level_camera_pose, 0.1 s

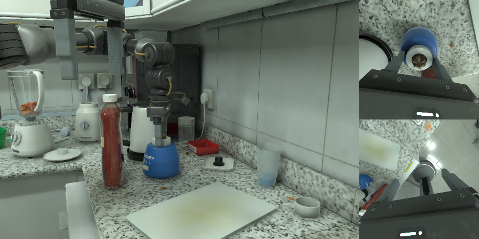R -122 15 445, 0 100 0, -29 0 -96, 110. L -64 273 1010, 0 100 0, -15 0 -99, 73. Base. Camera 397, 0 20 98, 100 0 0
R470504361500600500471500404110 L484568502500600500485500401073 B500500500

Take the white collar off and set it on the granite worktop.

L484568502500600500440500420073
